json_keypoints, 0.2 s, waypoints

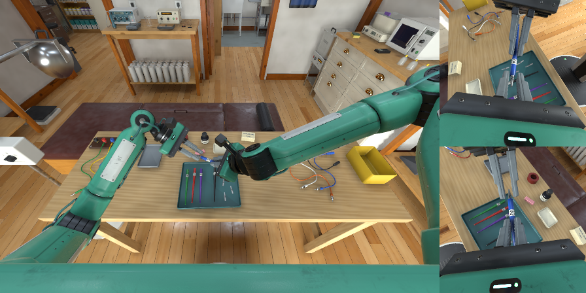R 485 17 179, 49 54 -68, 86 -40 31, 8. L 515 81 182, -15 -77 -62, -85 42 -31, 16. Camera 134 1 659, 66 0 -75, 0 -100 0
{"right": {"points": [425.9, -48.1, 260.7, 472.7, 22.4, 174.4, 497.3, 11.1, 183.2]}, "left": {"points": [532.3, 172.8, 256.9, 499.4, 88.2, 176.5, 530.1, 73.2, 187.6]}}

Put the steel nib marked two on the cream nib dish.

{"right": {"points": [426.0, -48.1, 260.7, 476.4, 20.8, 175.7, 493.8, 12.8, 181.9]}, "left": {"points": [530.8, 172.0, 257.2, 505.3, 84.1, 179.0, 522.3, 75.8, 185.4]}}
